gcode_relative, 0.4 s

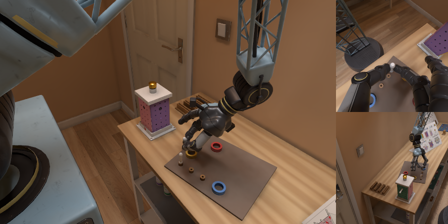R 522 114 961, -44 41 -80, 67 74 1, 4, tips 0 -15 175, 30 94 176, 0 12 177, -30 94 176. Base. Camera 158 -308 1474, 46 68 -57, 81 -58 -3

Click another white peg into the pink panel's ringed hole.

G91 G1 X-21.2 Y55.7 Z68.9 A-14.5 B-10.4 C13.7 S0.0
